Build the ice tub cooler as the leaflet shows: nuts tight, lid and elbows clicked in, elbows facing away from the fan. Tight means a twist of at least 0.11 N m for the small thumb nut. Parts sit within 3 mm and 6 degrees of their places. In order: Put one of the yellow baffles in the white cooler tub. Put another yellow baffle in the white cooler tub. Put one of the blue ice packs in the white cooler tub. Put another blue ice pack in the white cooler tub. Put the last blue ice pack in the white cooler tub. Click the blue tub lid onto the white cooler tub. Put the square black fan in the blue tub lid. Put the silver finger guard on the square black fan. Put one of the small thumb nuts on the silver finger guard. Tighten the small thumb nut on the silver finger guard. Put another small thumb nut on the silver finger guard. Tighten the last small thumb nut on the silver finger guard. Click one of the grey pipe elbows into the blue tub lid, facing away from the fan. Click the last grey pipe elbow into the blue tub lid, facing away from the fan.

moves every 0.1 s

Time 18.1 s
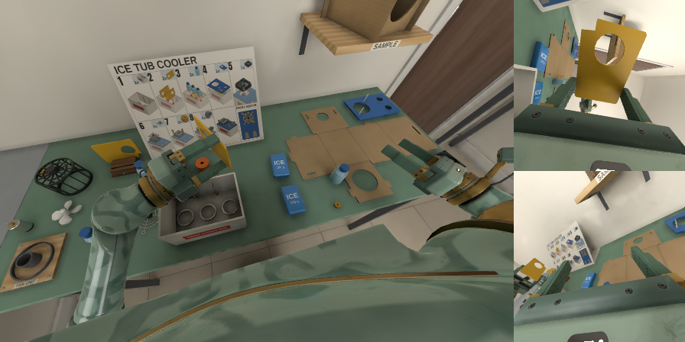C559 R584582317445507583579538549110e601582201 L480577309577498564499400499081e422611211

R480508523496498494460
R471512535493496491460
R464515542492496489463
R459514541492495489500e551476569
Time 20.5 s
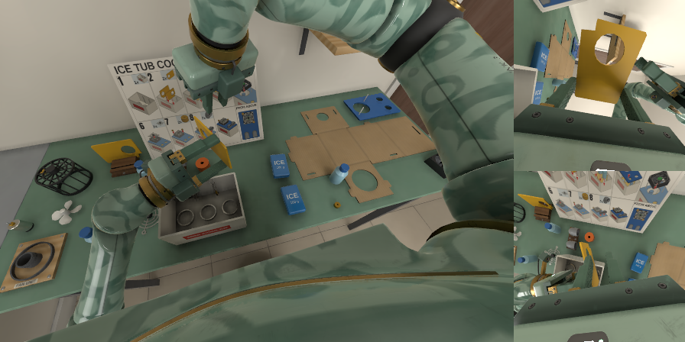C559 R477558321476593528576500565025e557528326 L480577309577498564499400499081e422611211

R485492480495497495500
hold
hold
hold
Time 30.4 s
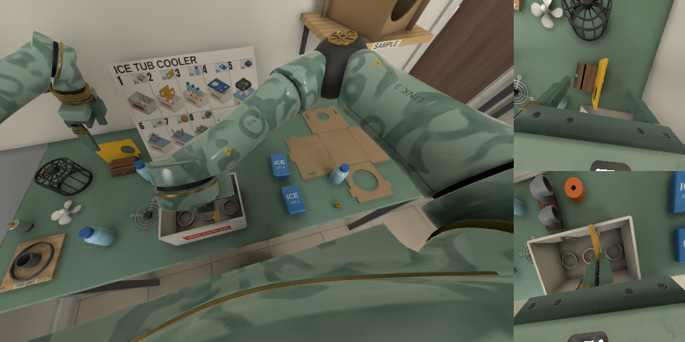C559 R472604292493595529596499526004e532538321 L380598339472596492473500596100e391543270

R500531499
R501525499e497509498 L500499499
R501517499e497502499
R500508500e497498499
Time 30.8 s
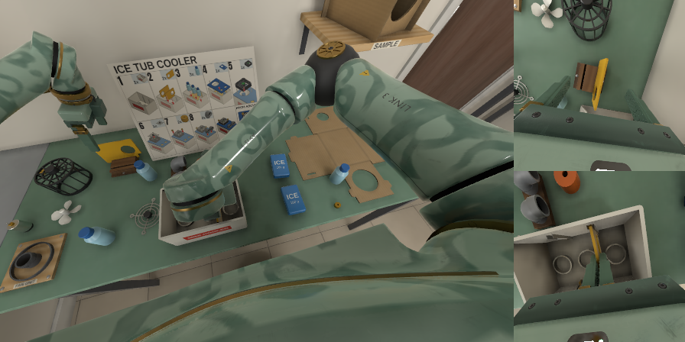C559 R472614292493595529596499526004e530541320 L380598339472596492473500596100e390543270

R500502499
hold
hold
R500500499499500499512
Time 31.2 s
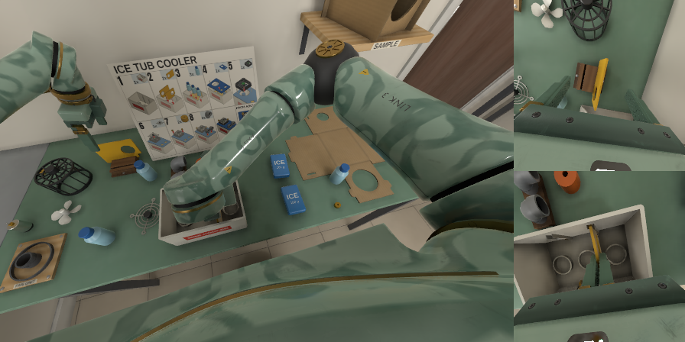C559 R472614292492595530596499526004e530540320 L380598339471596492473500596100e390543270

hold
hold
R501500499
hold
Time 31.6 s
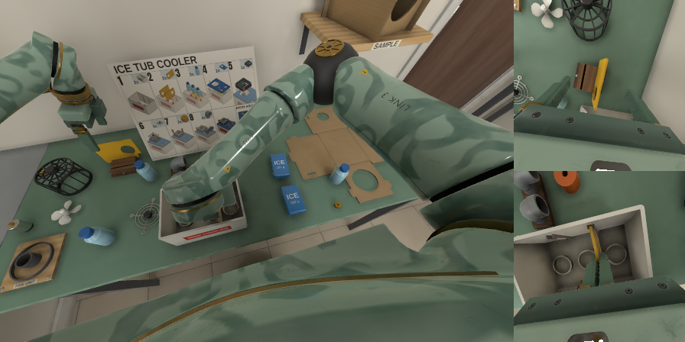C559 R472614292493595530596499526012e530540320 L380598339472596492473500596100e391543270

hold
hold
hold
hold
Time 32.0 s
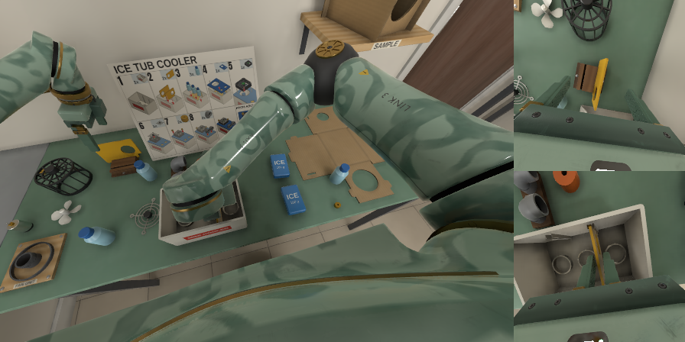C559 R472614292493595529596499526016e530541320 L380598339472596492473500596100e391543270

R500499500
hold
hold
hold
R501485500 L500509499500500500460
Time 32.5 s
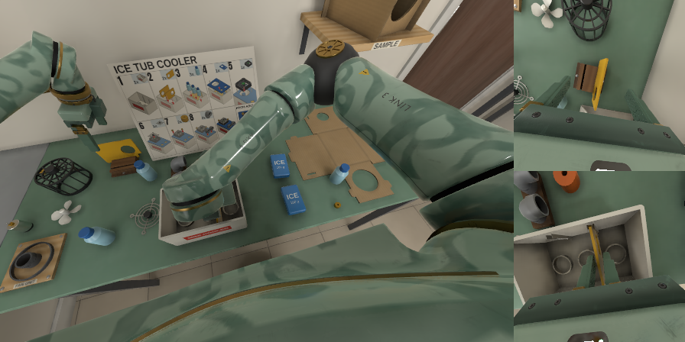C559 R472614292493595529596499526016e530540320 L380598339472596492473500596100e391543270

R502470501 L500519499500500500460e501506500
R509458507500501500500 L500524500500500500460e503506501
R518454515500503500500 L500522500501500500478e502505501
R529462525500504500500 L501519500
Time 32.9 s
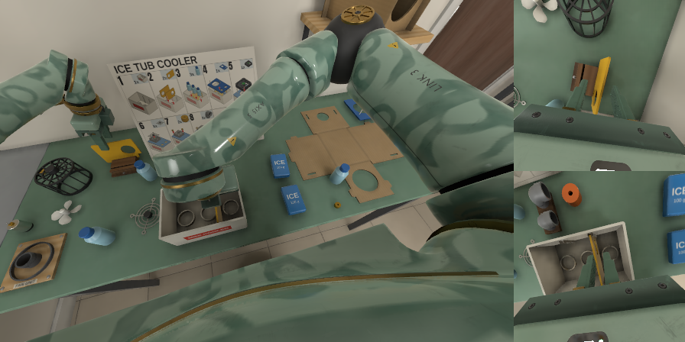C559 R476598295494595529597499525016e536530322 L380607339471596492473500596038e392545271

R538473533500505500500 L501515499
R543483538500505500500 L501513500
R545487539501506500500 L500511500
R547489538501506500500 L500507499
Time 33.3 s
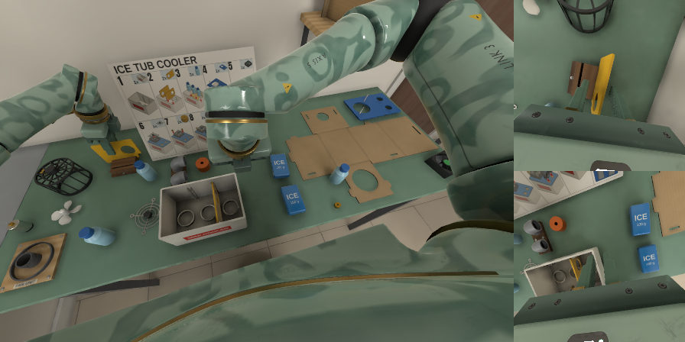C559 R493590310495595529598500518016e560524325 L380614339471596493473499596038e392549271

R548488536500506500500 L500502499
R550488533500506499500
R553489529501506499500
R554489525501506499500
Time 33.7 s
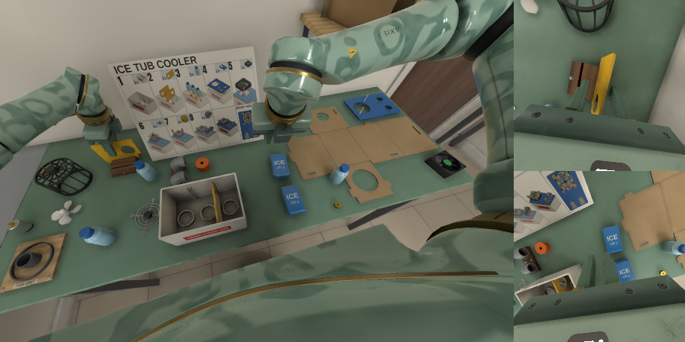C559 R513585325497595530600500510016e586522320 L380614339471596493473499596038e392549271

R556488522501507499500
R557488518501507499500
R558489514500506500500
R559489511500506500500
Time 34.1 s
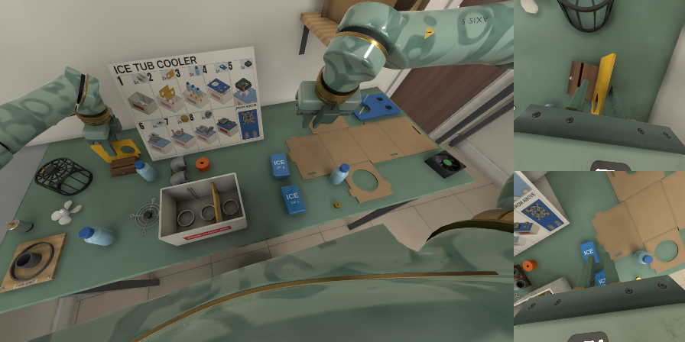C559 R534581332500595530600500501016e610523306 L380614339471596493473499596038e392549271

R560489510501506499500
R560489509501506499500
R556492508501506499500
R542502506500505499500
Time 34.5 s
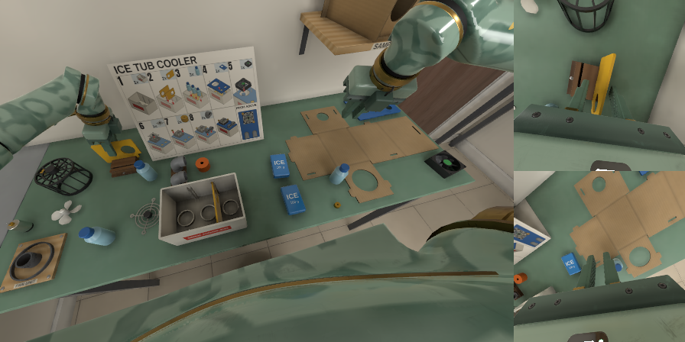C559 R561576337501595531600501492016e626529288 L380614339471596493473499596038e392549271

R526512503500503499500
R512511502
hold
R500500500
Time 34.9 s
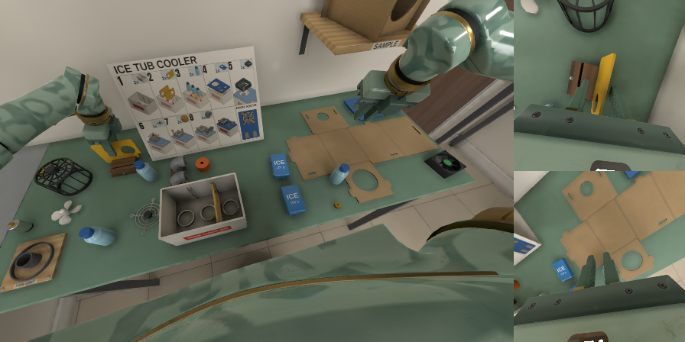C559 R568579338503595531599501490016e629532283 L380614339471596493473499596038e392549271

hold
hold
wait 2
L499499500
hold
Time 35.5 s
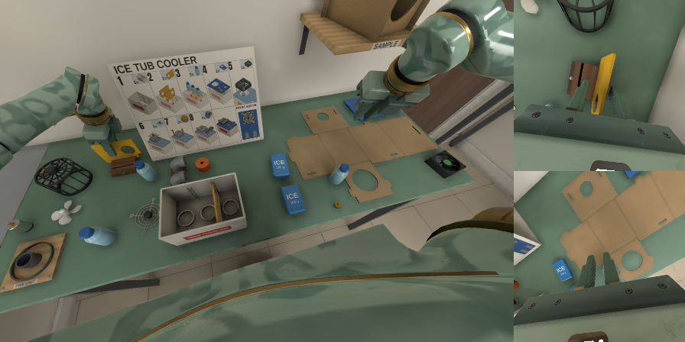C559 R568579338503595531599500490016e629532283 L380614339471596493473499596038e392549271

hold
hold
L500499499500500500462
L501499498
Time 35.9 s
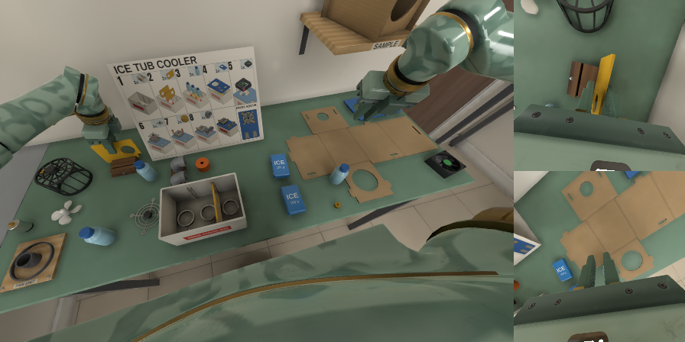C559 R568579338503595531599500490016e629532283 L380614339471596493473499596006e392549271

hold
L500498499
L500486500
L501471499500501500500
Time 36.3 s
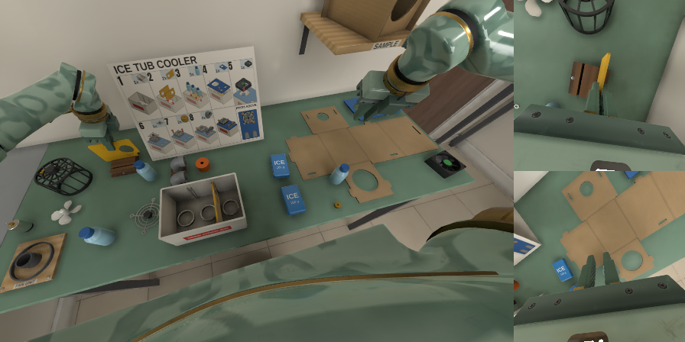C559 R568579338503595531599500490016e629532283 L380610338472596493474500596003e392548270

L507457496500506500500
L515451492500512500500
L526458487499520500500
L536469483499527499500
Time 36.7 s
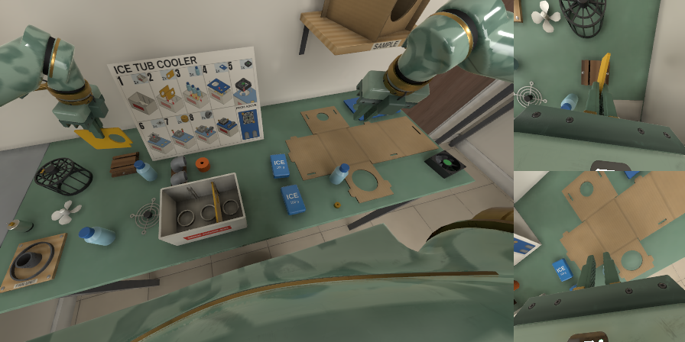C559 R568579338503595531599500490016e629532283 L388592335470595499495499600003e386537266

L541480481499531499500
L541484480500532499500
L542487480500532499500
L542487481499532499500
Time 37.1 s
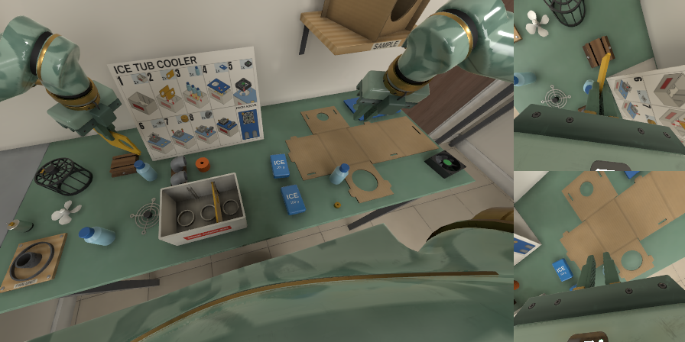C559 R568579338503595531599500490016e629532283 L405586327474596513540499591003e380533259

L543487481499533500500
L543486480500533500500
L543487480500532499500
L543487480500532499500
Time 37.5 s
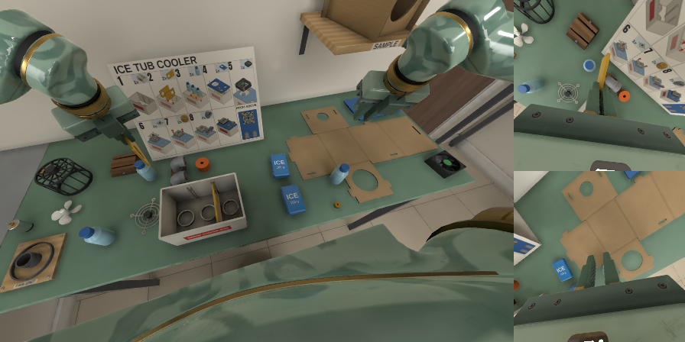C559 R568579338503595531599500490016e629532283 L423580319482596523578499563003e379530257

L544487480499532499500
L542489481499531499500
L531500486500523499500
L519511491500514499500
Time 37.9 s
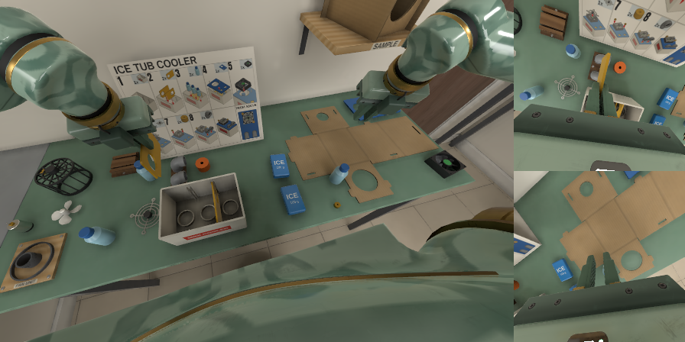C559 R568579338503595531599500490016e629532283 L438578313492596528595499530003e380528259

L509511496500507499500
hold
hold
hold
B499500500
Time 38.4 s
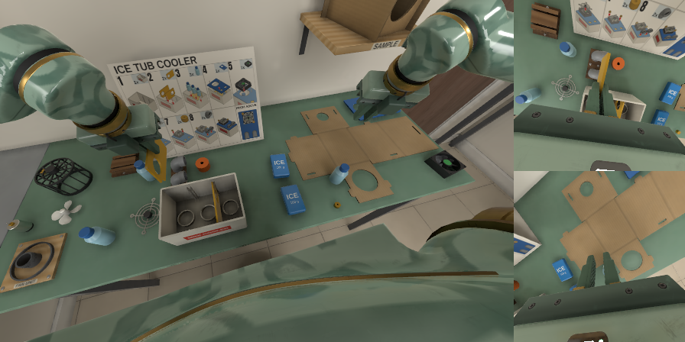C559 R568579338503595531599500490016e629532283 L440580312494596528597499526003e380530259

B492497500
B479493500
R502499497 B465489500
B456486500
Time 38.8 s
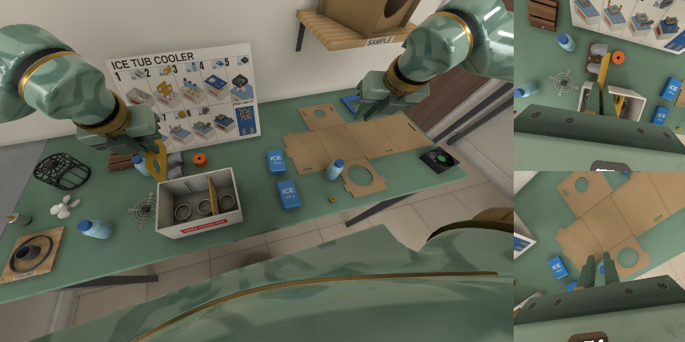C559 R568579338503595530599500490016e629532282 L440581312494596528597498526003e381530258

B453484499
B455485499
B464488500
B477493500
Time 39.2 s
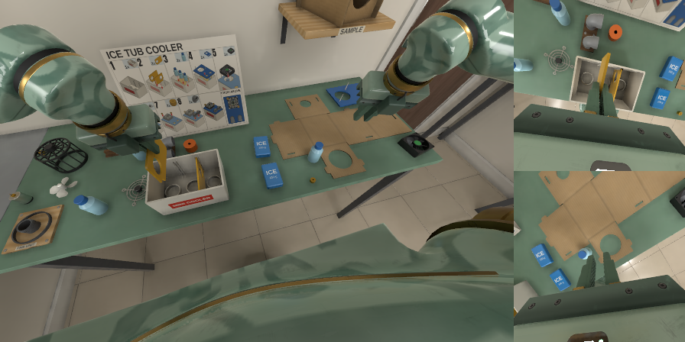C559 R568579338503595531599501490016e628532284 L439580312494596528597499526003e380530260

hold
hold
hold
hold
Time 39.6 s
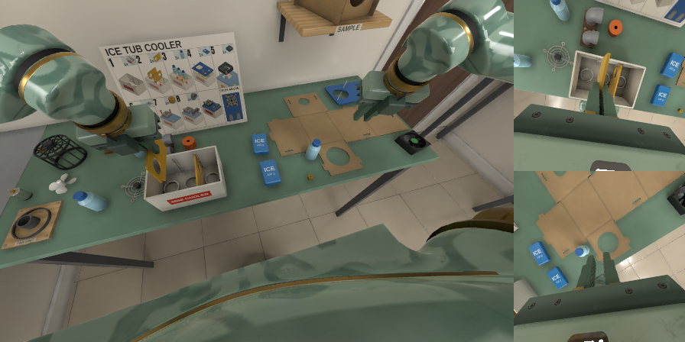C559 R568579338503595531599500490016e629532283 L440581312494596528597499526003e381530259

hold
hold
hold
hold
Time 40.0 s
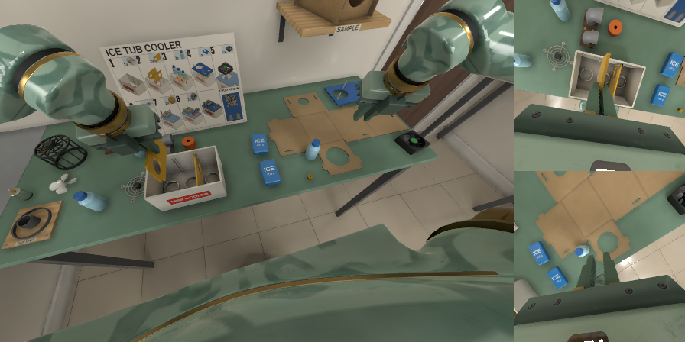C559 R568579338503595531599500490016e629532283 L440581312494596528597499526003e380530259

hold
L500507501
L499516502
L498520503500499501500
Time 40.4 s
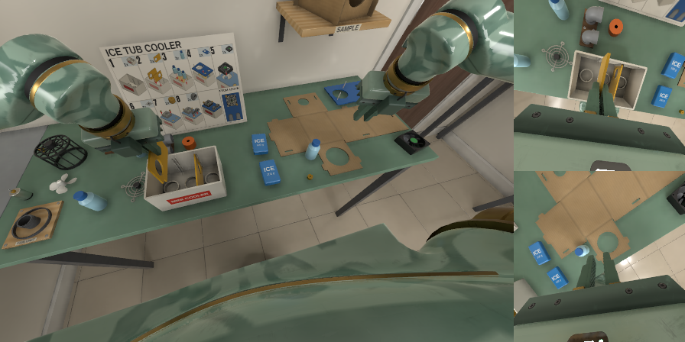C559 R568579338503595531599500490016e629532283 L439584313494596528596499526003e380532259

L498517502
L500509501
L500503500
hold
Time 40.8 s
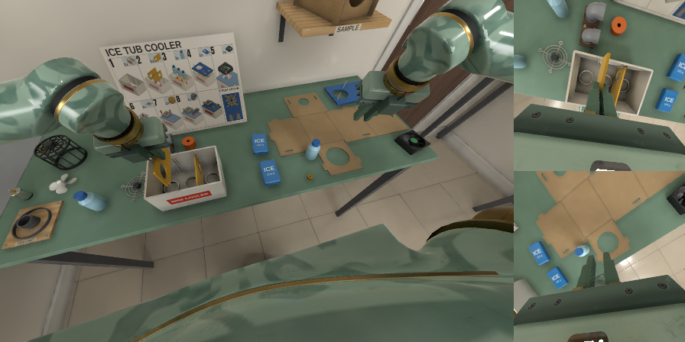C559 R568579338503595531599500490016e629532283 L439589314493596528596500527003e381534260

hold
hold
L500500499499500500500
L500502499
L500504500
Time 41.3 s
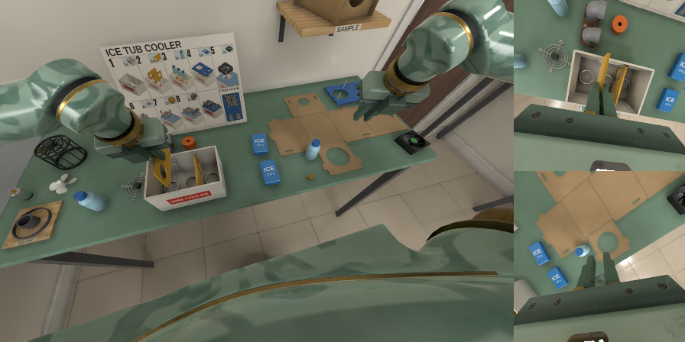C559 R568579338503595531599500490016e629532283 L439589313493596527596500527003e381534260

L500505500
L500505499
L500505499
L500505499
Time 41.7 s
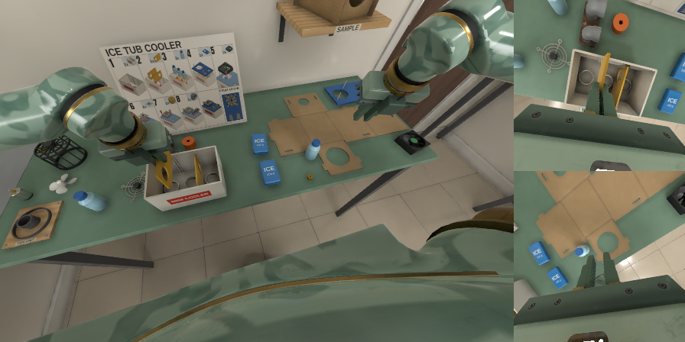C559 R568579338503595531599500490016e629532283 L439592313493596527596500527003e381536260

L500505500
L501505500500501500500
L501504500
L500504500
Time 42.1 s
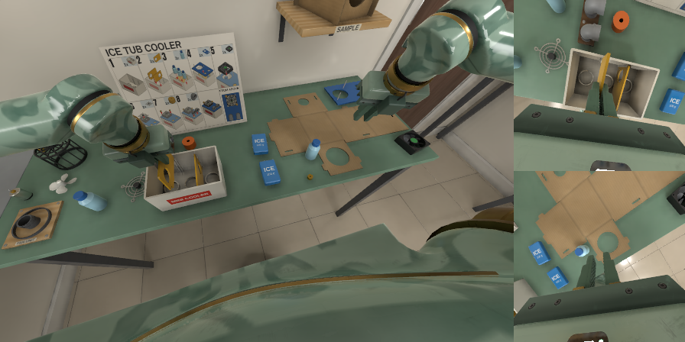C559 R568579338503595531599500490016e629532283 L439594314493596527597500526003e381537260

L500505499
L500505499
L500505499
hold
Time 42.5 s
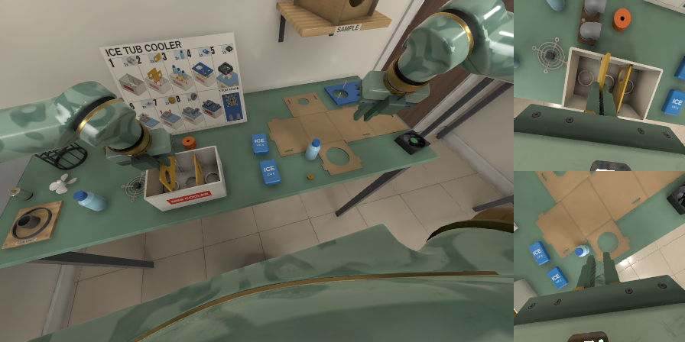C559 R568579338503595531599500490016e629532283 L439596313493596527597500526003e381538260

hold
hold
L500513500
L500527500
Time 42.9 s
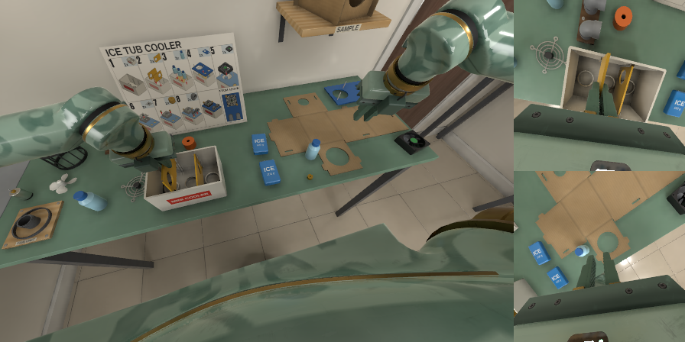C559 R568579338503595531599500490016e629532283 L439600314493596527597500526003e381540260

L500534500
L499531500
L500525499
L500517499
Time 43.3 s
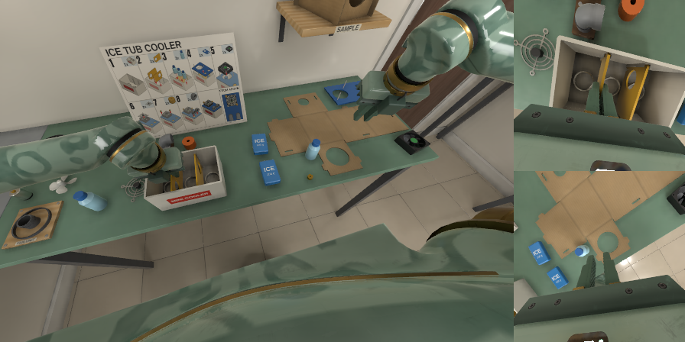C559 R568579338503595531599500490016e629532283 L439612314493596527597500526003e382547260

L500508499
L500503500
L500500500
hold
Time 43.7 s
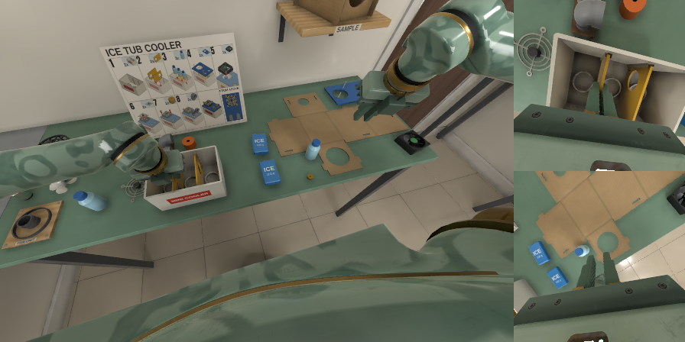C559 R568579338503595531599500490016e629532283 L439614314493596527597500526003e382549260

L500500499500499499512
L500499499
L500499500500500500500
L500499500
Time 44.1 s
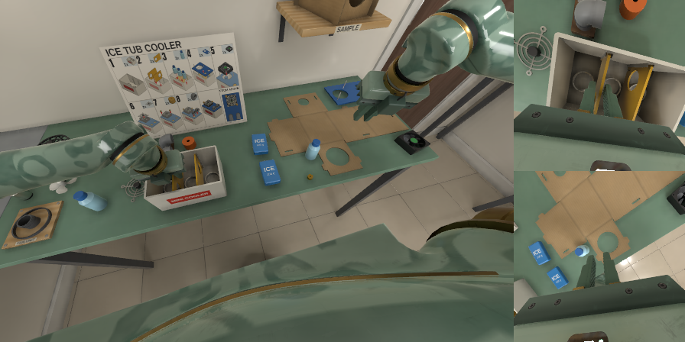C559 R568579338503595531599500490016e629532283 L439614314493596527596499527015e382549260

hold
hold
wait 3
L500486500
L498472501
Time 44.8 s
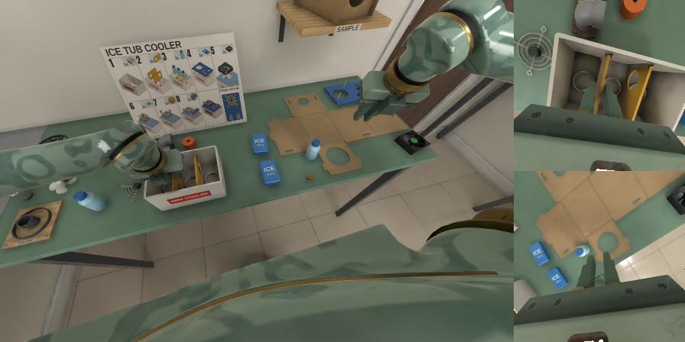C559 R568579338503595531599500490016e629532283 L439612314493596527596499527015e382547260

L491461506
L481458513501499500500
L469468522501498501500
L460484529501497501500
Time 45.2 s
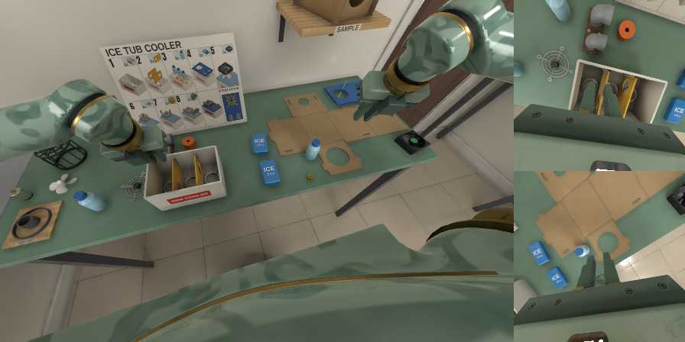C559 R568579338503595531599500490016e629532283 L431596319492596528596500528015e379539257

L455494533502497501500
L453498534503497501500
L452500534503497501500
L452501533503497501500
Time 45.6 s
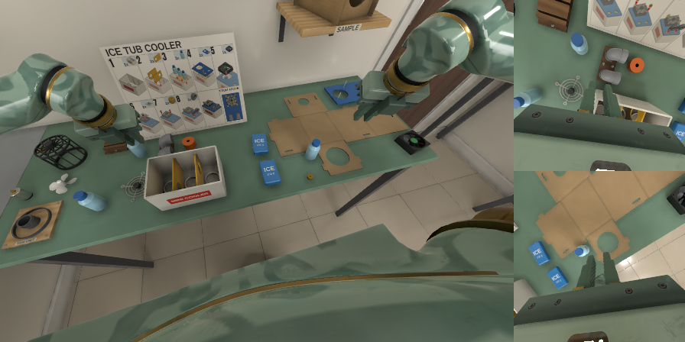C559 R568579338503595531599500490016e629532283 L411595333490595530595500532015e377539255

L453502533503497501500
L456504531503497501500
L468510523
L482516513502499501500
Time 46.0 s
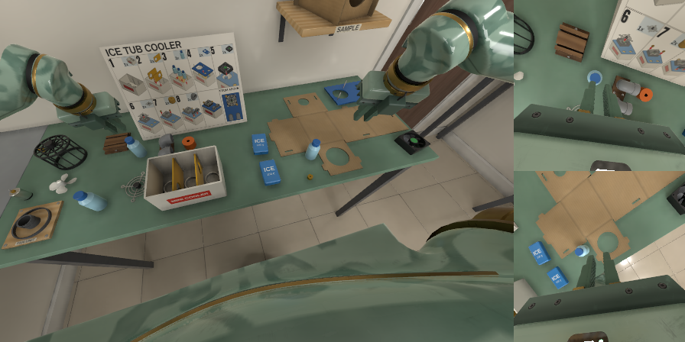C559 R568579338503595531599500490016e629532283 L394597345488594532593499536015e379540257

L493513505501499501500
hold
hold
hold
